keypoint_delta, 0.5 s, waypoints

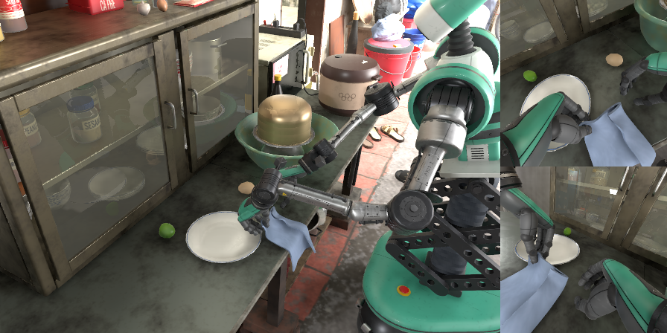R 87 809 1043, -23 89 -39, -97 -18 16, 20, tips 15 31 123, 21 65 125, 4 66 125, -13 65 121, -28 68 109. L 38 790 922, 37 92 14, 84 -27 -47, 0, tips 16 -39 125, 22 -54 126, 3 -48 125, -12 -47 122, -27 -49 109. Camera 841, 0 54 84, 100 0 0

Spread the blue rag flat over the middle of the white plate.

R521468506515517545506518546t500497501i500501500m500500500r500501500l500501500 Lt501482493i498512496m501503498r500499500l500499500
